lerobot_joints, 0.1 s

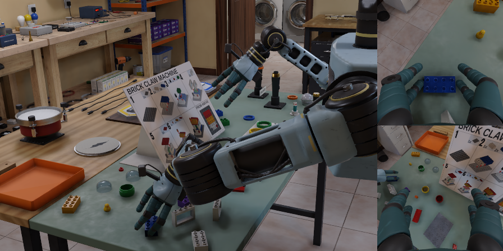R joints -17 50 38 134 -110 82 -90, 440 -361 259, 66 22 -72, 31 -95 0, 112, tips 19 -66 131, 19 66 131, -19 66 131, -19 -66 131. L joints 67 9 -97 79 -147 81 11, 548 18 31, 54 20 -82, 34 -94 0, 65, tips 19 41 131, 19 -40 131, -19 -41 131, -19 40 131. Torso joints 699. Base. Camera 113 983 669, 29 -89 -35, -95 -29 -4
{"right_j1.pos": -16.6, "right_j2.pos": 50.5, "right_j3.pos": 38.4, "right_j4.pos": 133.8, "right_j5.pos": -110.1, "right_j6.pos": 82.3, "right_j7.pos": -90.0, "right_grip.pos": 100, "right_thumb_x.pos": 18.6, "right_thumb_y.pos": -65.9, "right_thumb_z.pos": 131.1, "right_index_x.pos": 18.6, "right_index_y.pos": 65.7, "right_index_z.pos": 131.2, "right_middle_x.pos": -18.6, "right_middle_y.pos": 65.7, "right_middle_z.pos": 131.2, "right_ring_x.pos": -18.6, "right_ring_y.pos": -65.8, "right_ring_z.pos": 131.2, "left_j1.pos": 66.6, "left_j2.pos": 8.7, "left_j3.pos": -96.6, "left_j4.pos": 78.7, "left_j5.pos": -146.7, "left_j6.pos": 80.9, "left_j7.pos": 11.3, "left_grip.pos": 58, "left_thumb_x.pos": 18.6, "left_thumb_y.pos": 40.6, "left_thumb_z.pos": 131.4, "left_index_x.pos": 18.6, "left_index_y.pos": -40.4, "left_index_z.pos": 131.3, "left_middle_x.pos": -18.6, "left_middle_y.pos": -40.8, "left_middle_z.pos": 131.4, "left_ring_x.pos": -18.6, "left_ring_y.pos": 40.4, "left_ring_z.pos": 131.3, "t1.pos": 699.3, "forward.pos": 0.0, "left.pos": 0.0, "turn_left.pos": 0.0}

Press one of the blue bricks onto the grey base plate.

{"right_j1.pos": -16.6, "right_j2.pos": 50.5, "right_j3.pos": 38.4, "right_j4.pos": 133.8, "right_j5.pos": -110.1, "right_j6.pos": 82.3, "right_j7.pos": -90.1, "right_grip.pos": 100, "right_thumb_x.pos": 18.6, "right_thumb_y.pos": -65.8, "right_thumb_z.pos": 131.2, "right_index_x.pos": 18.6, "right_index_y.pos": 65.7, "right_index_z.pos": 131.2, "right_middle_x.pos": -18.6, "right_middle_y.pos": 65.7, "right_middle_z.pos": 131.2, "right_ring_x.pos": -18.6, "right_ring_y.pos": -65.7, "right_ring_z.pos": 131.2, "left_j1.pos": 66.6, "left_j2.pos": 8.7, "left_j3.pos": -96.6, "left_j4.pos": 78.8, "left_j5.pos": -146.7, "left_j6.pos": 80.9, "left_j7.pos": 11.3, "left_grip.pos": 53, "left_thumb_x.pos": 18.6, "left_thumb_y.pos": 36.8, "left_thumb_z.pos": 130.8, "left_index_x.pos": 18.6, "left_index_y.pos": -34.2, "left_index_z.pos": 130.8, "left_middle_x.pos": -18.6, "left_middle_y.pos": -34.6, "left_middle_z.pos": 130.8, "left_ring_x.pos": -18.6, "left_ring_y.pos": 33.8, "left_ring_z.pos": 130.8, "t1.pos": 699.3, "forward.pos": 0.0, "left.pos": 0.0, "turn_left.pos": 0.0}
